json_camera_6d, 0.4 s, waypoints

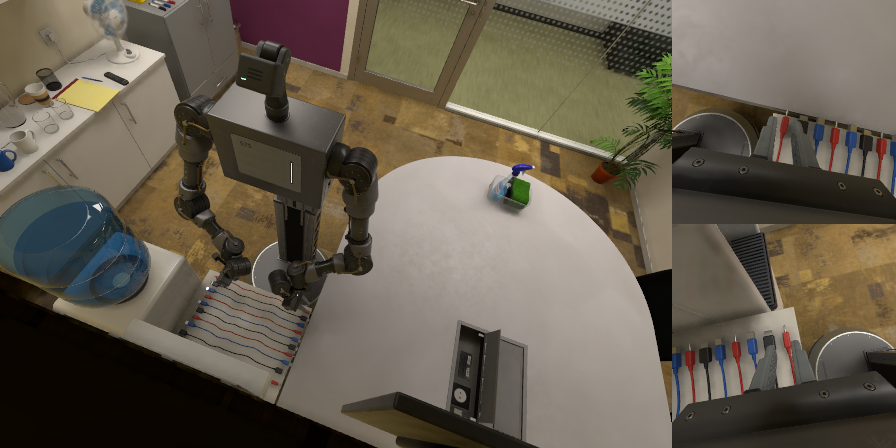R -491 222 1358, -59 27 76, 31 -79 52, 21. L -129 345 1329, 40 61 68, -31 79 -52, 21. Base. Camera 2128, 11 -52 -85
{"right": {"position": [-0.491, 0.222, 1.358], "rotation": [-0.747, -0.542, -0.386, 0.305, -0.794, 0.525], "gripper": 0.021}, "left": {"position": [-0.129, 0.345, 1.329], "rotation": [0.859, 0.003, -0.513, -0.315, 0.792, -0.523], "gripper": 0.021}, "base": [0.000, 0.000, 0.000]}

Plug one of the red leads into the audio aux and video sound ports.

{"right": {"position": [-0.508, 0.232, 1.396], "rotation": [-0.673, -0.587, -0.450, 0.336, -0.784, 0.522], "gripper": 0.021}, "left": {"position": [-0.132, 0.368, 1.360], "rotation": [0.807, -0.057, -0.588, -0.325, 0.788, -0.522], "gripper": 0.021}, "base": [0.000, 0.000, -0.001]}
